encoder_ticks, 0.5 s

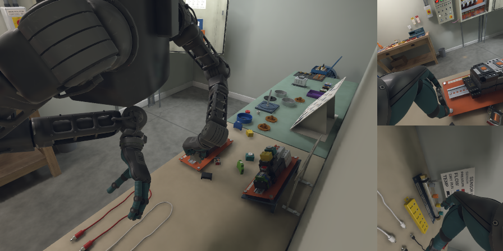R joints -60 13 -50 132 -85 -105 52, 34 -193 213, -34 -61 -72, 89 -45 -4, 96, tips 15 -12 123, 21 106 124, 4 106 125, -13 107 122. L joints 34 40 -95 114 61 -101 -108, 149 199 90, 7 25 -97, 96 -29 0, 30, tips 15 -15 124, 16 -75 125, 6 -44 63, -10 -43 56. Torso joints 598. Base. Camera 284 -536 687, -19 84 -51, 97 24 2
1370,2190,1475,3551,1078,852,2641,96,15,-12,123,21,106,124,4,106,125,-13,107,122,2430,2504,964,3342,2743,902,815,30,15,-15,124,16,-75,125,6,-44,63,-10,-43,56,598,0,0,2048

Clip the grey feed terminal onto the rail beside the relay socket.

1370,2190,1475,3551,1077,852,2641,96,15,-12,123,21,106,124,4,106,125,-13,107,122,2442,2610,907,3383,2665,926,701,15,17,-42,118,19,-49,118,6,-44,63,-10,-43,56,598,0,0,2048
